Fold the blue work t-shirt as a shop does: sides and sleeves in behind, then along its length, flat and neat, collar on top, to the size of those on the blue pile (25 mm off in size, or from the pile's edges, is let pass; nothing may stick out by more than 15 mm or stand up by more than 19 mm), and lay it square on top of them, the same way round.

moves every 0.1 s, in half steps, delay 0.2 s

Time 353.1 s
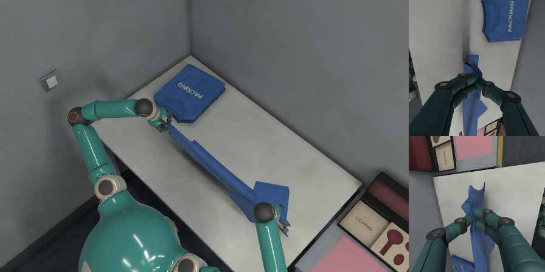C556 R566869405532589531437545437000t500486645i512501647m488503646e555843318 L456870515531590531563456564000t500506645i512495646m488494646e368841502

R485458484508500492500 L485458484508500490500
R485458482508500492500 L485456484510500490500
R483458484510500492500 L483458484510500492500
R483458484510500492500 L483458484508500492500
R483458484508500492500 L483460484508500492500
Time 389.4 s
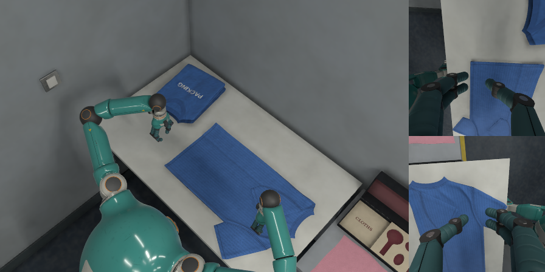C556 R555889404501600500429500430030t500476646i512523646m488523646e565850335 L448889513501600500571500570030t500524645i512477647m488477647e378849510

hold
hold
R498508502t500493500i500507500m500507500 L503508503t500507500i500493500m500494500 B499500500
R488514497 L500514498
R480522496 L503522495m500494500
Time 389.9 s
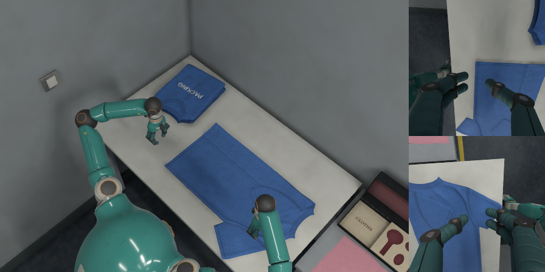C556 R553890402500600499429500430030t500476646i512523646m488523646e560850330 L446890510500600499571500570031t500524645i512477647m488476647e373849505

R480532500 L510534500m500497500
R477542501 L514542503
R472546498 L512544501
R468546497 L513546499
R469546499 L513548499
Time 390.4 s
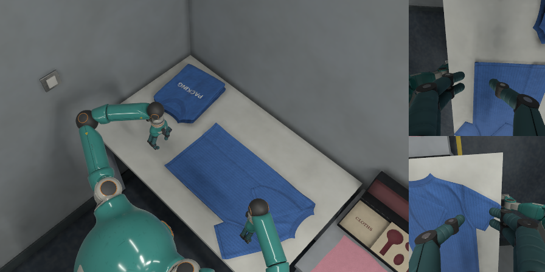C556 R547899401501600499429500430043t500469646i512530646m488530646e560852329 L447899509500600499571501570044t500531645i512470647m488470647e373851505

R471546500 L513548499
R469546499 L512546501
R470546498502500502500 L512546501502500500500
R470546498 L513546499
R470546498e503512513 L513546499
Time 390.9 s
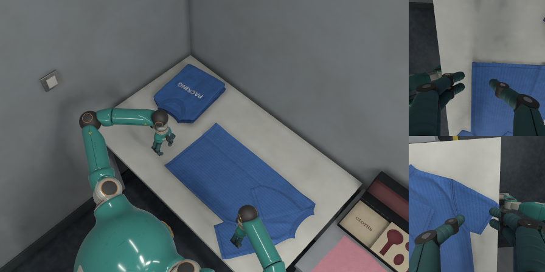C556 R538912400501600499429500430044t500469646i512530646m488530646e561855329 L450912509500600499571500570044t500531645i512470647m488470647e376854507

R469546499e505510515 L514546501
R471546500 L514548501
R472546498 L512546501
R474542498 L511542498e513510505
R476536499 L509534498
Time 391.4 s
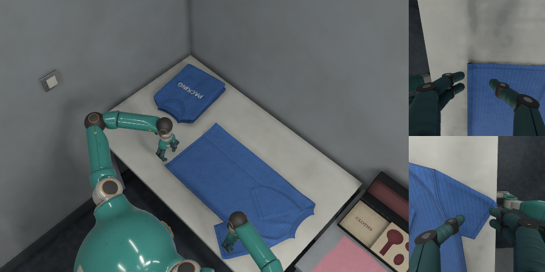C556 R530925400500600500429500430044t500469646i512530646m488530646e562859332 L454925509500600500571500570044t500531645i512470647m488470647e380859509

R482526500 L506526499
R488518499 L504520499
R494510499 L504510501
hold
hold
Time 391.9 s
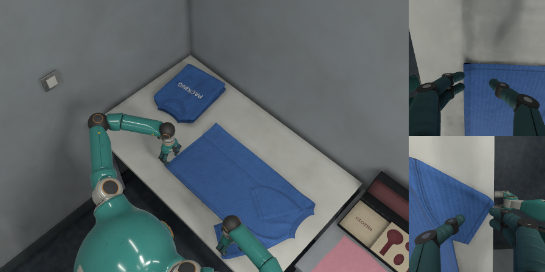C556 R525932400500600500429500430044t500469646i512530646m488530646e564864336 L456933509500600500571500570044t500531645i512470647m488470647e383862510

hold
R500504500 L500504500
R502510498 L500510500
R502516498 L500518500
R503520497 L500524498
R503526497 L500530498
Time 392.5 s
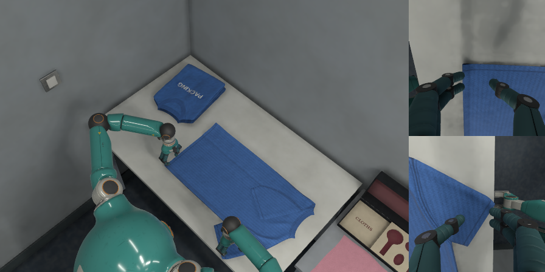C556 R525934399500600500429500430044t500469646i512530646m488530646e564865336 L456934509500600500571500570044t500531645i512470647m488470647e383863510

R501528496 L500532500
R501526496 L500530500
R502524498 L498526500
R502518498 L498518500502498500500
R500512498 L500512500
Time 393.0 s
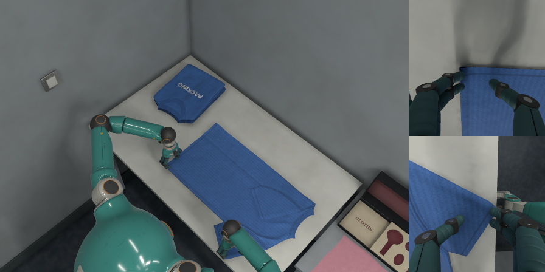C556 R525941398500600500429500430044t500469646i512530646m488530646e564869336 L456942508500600500571500570044t500531645i512470647m488470647e384866511

L502506500
R500502500
L500502500
hold
hold
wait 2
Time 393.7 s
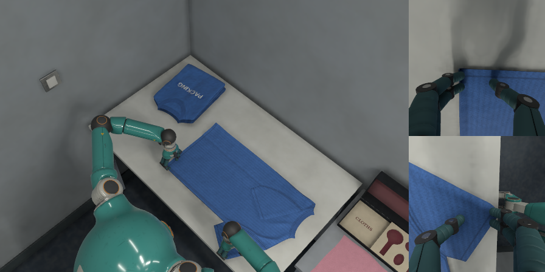C556 R526943398500600500429500430044t500469646i512530646m488530646e564870336 L456944508500600500571500571044t500531645i512470647m488470647e385867511

R500502500 L500504500
R500504500
R500506500 L500504500i500499500
R500506500 L500504500
R500506500 L498504500
R500504500 L500502500
R500504500 L500504500
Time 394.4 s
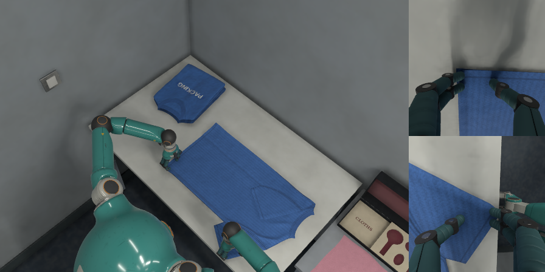C556 R526945398500600500429500430044t500469646i512530646m488530646e564871336 L456945508500600500571500571044t500531645i512470646m488470647e385868511

R500506500 L500506500
Rt500499500 L500506500
R500506500 L500508500
Rm500500501
Li500500501
hold
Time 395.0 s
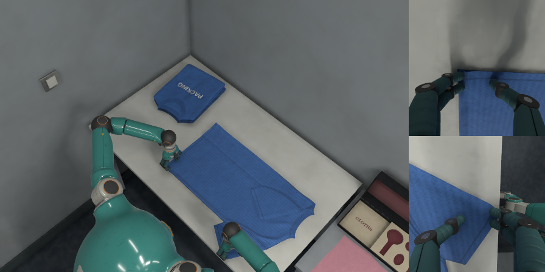C556 R526945398500600500429500430043t500469645i512530646m488530646e564871336 L456946508500600500571500571044t500531645i512470646m488470646e385868511

Rm500500501
Ri500501501
hold
R502504500t500505500i500496500m500495500 L502506502t500495500i500505500m500504500
R503504503i500495500 L503506503
R505504505t500505500i500495500m500495500 L505506505t500495500
R505504505t500505500i500495500m500495500 L505506507t500495500i500505500m500504500
R505506505t500505500i500495500m500495500 L505504505t500495500m500504500
R505504505t500505500i500495500m500495500 L505504505t500495500i500504500m500504500
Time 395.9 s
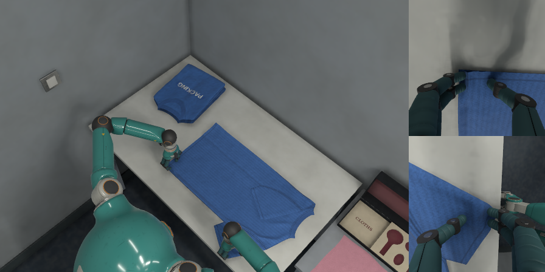C556 R526945399500600500429500430035t500473645i512526647m488526646e564871336 L457946509499600500571500571036t500526645i512473646m488473646e385868511

R505504505t500505500i500495500m500495500 L505506505t500495500i500504500m500504500
R505504505t500505500i500495500m500496500 L505506505t500495500i500504500m500504500
R505506505t500505500i500495500m500496500 L505506505t500495500m500504501
R505504505t500505500i500495500m500496500 L505506507t500495500i500504501m500504501
R505504503t500505500i500495500m500496500 L505506505t500495500m500504501
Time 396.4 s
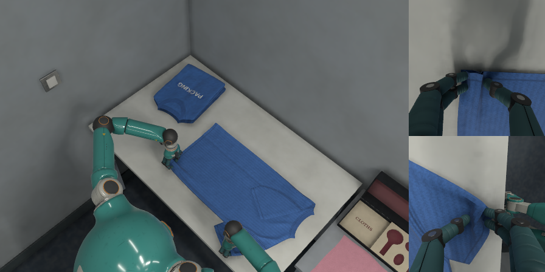C556 R527945400500600500429500430022t500480645i512519647m488520646e564871337 L458946510500600500571500571025t500519646i512477646m488478646e386869512

R505506505t500505500i500495500m500496500 L505506505t500494500i500504500m500505500
R503506505t500505500i500495500m500496500 L507506506t500494500i500505500m500506500
R503504503t500505500i500495500m500496500 L507506508t500494500i500505500m500506500
R505506503t500505500i500495500m500496500 L505506507t500494500i500505500m500506500
R505506505t500505500i500495500m500496501 L505506505t500494500i500505500m500506500
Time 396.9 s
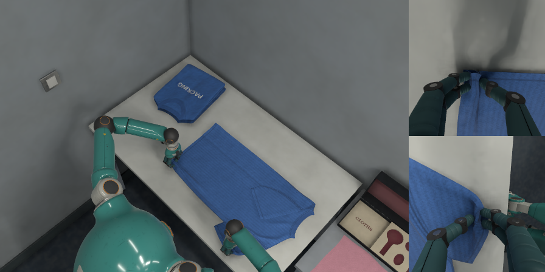C556 R529945401500600500429500430010t500487645i512513647m488515646e564872337 L459946511500600500571500571013t500512646i512481647m488482647e387869512

Rt500505500i500495500m500496500 L505506505t500493499i500505500m500506500
Rt500505500i500495500m500496500 Lt500493499i500505500m500506500
R502506500t500505500i500494500m500495500 Li500505500m500507499
Rt500500499i500494499m500495500 L500506500t500498499i500506500m500502499
R500506500t500500499i500498499m500494500 Li500507499m500501499
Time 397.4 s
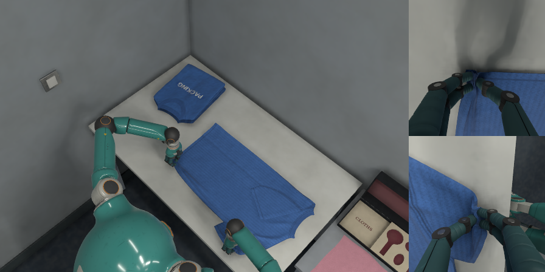C556 R529945402500600500429500430000t500492646i512508647m488511647e564872337 L460946512500600500571500571003t500506647i512486647m488487648e388869512

R502506500m500494499 Lt500491496i500506498m500507498
Rm500494499 Lt500479489i500514494m500516494
R502504500t500506498i500494498m500495498 Lt500469481i500522489m500524489
Rt500518491i500485493m500487493 Lt500467478i500524488m500526487
Rt500527483i500477488m500479488
Rt500530480i500475486m500477486 Li500524488m500525487
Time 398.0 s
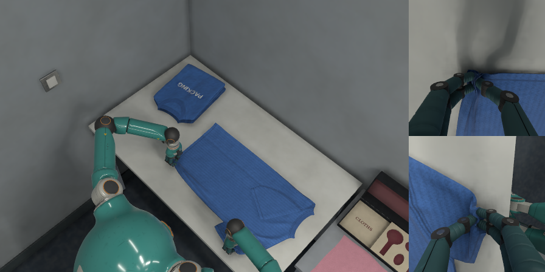C556 R529945402500600500429500430000t500491646i512506647m488506647e564872337 L460946512500600500571500571000t500505646i512488647m488489647e388869512

Rt500529481m500477487
hold
R502500502 L500502502
R503494505 L501500504
R507488508 L503494505
R508480508 L505488505500502500500
R510476510 L507484508
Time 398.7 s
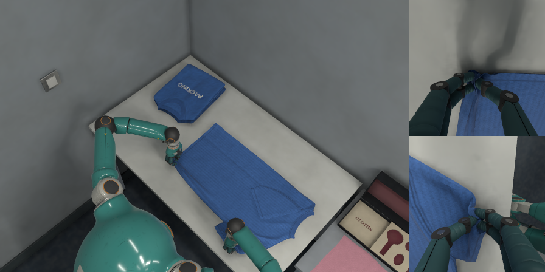C556 R530944402500600500429500430000t500492645i512504646m488505646e564871338 L460946512500600500571500571000t500505646i512488647m488490647e388869512

R514472513 L507484508t500469478
R517472516500498498500 L507484508498500502500
R517472516 L507486508
R515472516502500498500 L507488508
R515472516 L507488506500500502500
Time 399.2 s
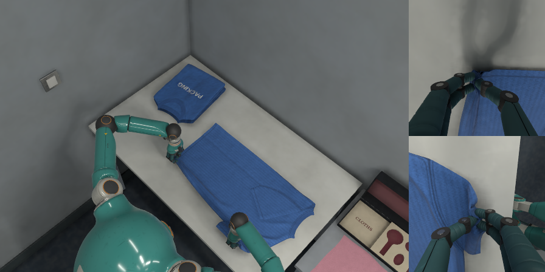C556 R534937406500600500429500429000t500492645i512504646m488505646e564868338 L462942514499600499571501570000t500504646i512489646m488490647e389868512

R517474516503500497500 L507488506498500502500
R519474518 L507490508498500502500
R517474518502500498500 L505492507
R519474518502500498500 L507490508500500502500
R519476518503500497500 L507490508498500502500
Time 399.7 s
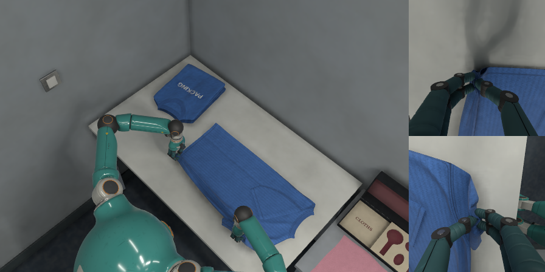C556 R538929411502600502429503430000t500492645i512504646m488505646e564865340 L464938516498600498571503570000t500504646i512489646m488490647e392868512

R519476518 L507492506498500502500
R519476518500500498500 L505494505
R520478519503500497500 L505492507500500502500
R520480519 L507492508498500502500
R520480519500500500500 L507492506497500503500
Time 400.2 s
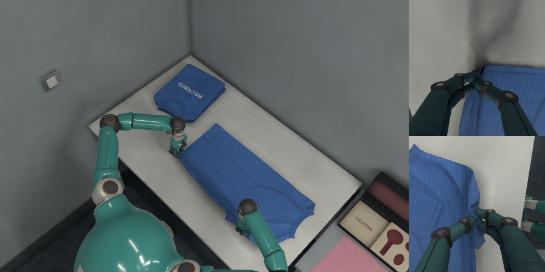C556 R543922416504600504429506430000t500492645i512504646m488505646e564863342 L465936518497600497571505570000t500504646i512489646m488490647e394868513

R520480521 L507494506497500503500
R520480523498500502500 L508494508497500503500
R522482521 L507494508497500503500
R522482521 L507494508497500503500
R522482521500500502500e498488518 L507494508497500503500
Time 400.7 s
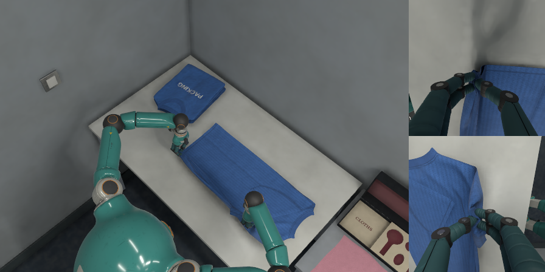C556 R549917421504600504429505430000t500492645i512504646m488505646e564862346 L467934520494600494571508570000t500504646i512489646m488490647e397868513

R522482521498500502500 L509494506497500503500
R524484524498500502500 L509494506495500503500
R524486524 L507496508495500503500
R524484524498500502500 L506494510497500503500
R524484524 L507494508497500503500
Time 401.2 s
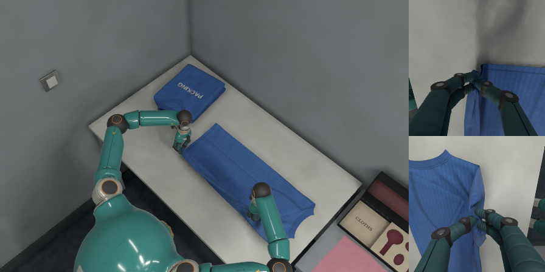C556 R555912427502600502429503429000t500492645i512504646m488505646e564860352 L469932522491599490571513569000t500504646i512489646m488490647e402868513

R522488523 L507496506497500503500
R520490519500500500500 L507496506
R515492516498500502500 L505496505498500502500
R512494511 L503498505
R507496506
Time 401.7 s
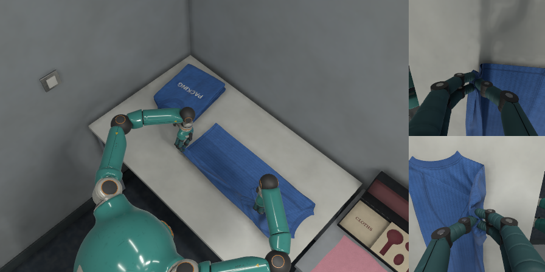C556 R561908433501600501429501429000t500492645i512504646m488505646e563860359 L471931524488599488570517569000t500504646i512489646m488490647e406868513

R502498502
hold
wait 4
R498500498 L498500498 B501500500
R497500495 L497500495 B503500500
R495500495 L495500495 B504500500
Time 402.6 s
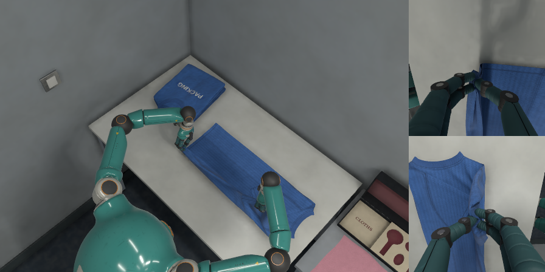C556 R562908435501600500429500429000t500492645i512504646m488505646e563860361 L471931524488598488570517569000t500504646i512489646m488490647e407868513

R493500494 L493500494 B506500500
R490500490 L490500490 B507500500
R486500489 L488500489 B509500500
R485500486 L485500486 B510500500
R485500484 L483500486500500502500 B511500500
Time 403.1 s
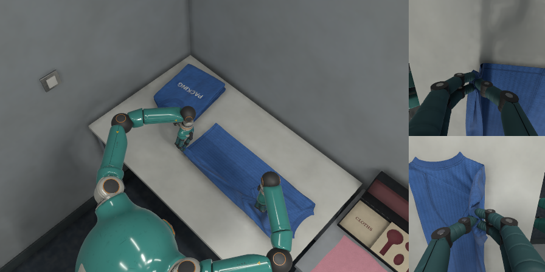C556 R562907434501600500429500429000t500492645i512504646m488505646e565860361 L471931524488598488570517569000t500504646i512489646m488490647e406868515

R483500484 L483502484 B512500500
R481500482 L481500482 B514500500
R481500482500500502500 L480500481 B515500500
R480500481 L480500481 B515500500
R478500479 L478500479 B515500500
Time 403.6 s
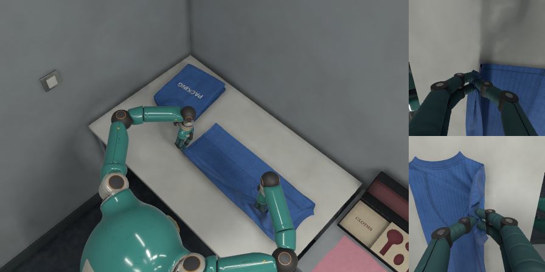C556 R562907434501600500429501429000t500492645i512504646m488505646e570860361 L471931524487598488570518569000t500504646i512489646m488490647e406867519

R478500477e500492482 L478500477 B516500499
R478500479e500492480 L478500479 B516500499
R478500479e500494482 L478500481e474488496 B516500500
R476498478 L476498478 B516499500
R478500479 L478498479 B516499500
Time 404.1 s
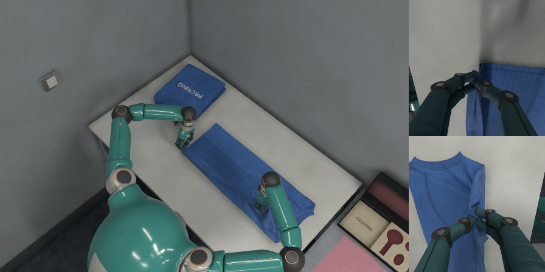C556 R562908435500600500429500430000t500492645i512504646m488505646e576859362 L472931524487598488570518569000t500504646i512489646m488490647e406867525

R480502479 L478504479 B515500500
R480498481 L480500481 B515500500
R480500481 L480500481 B514500500
R481500482 L481500484 B513500500
R483500484 L483500484 B512500500
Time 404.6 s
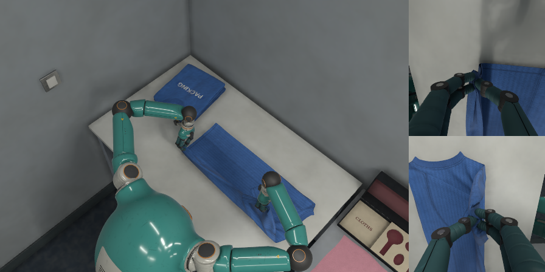C556 R563908435500600500429500429000t500492645i512504646m488505646e582857363 L472931525487598488570518569000t500504646i512489646m488490647e406864530

R485500486 L485500486 B510500500
R486500487 L488500487 B509500500
R488498489 L488500489 B508500500
R492500492 L490500492 B507500500
R493500494 L493500492 B505500500
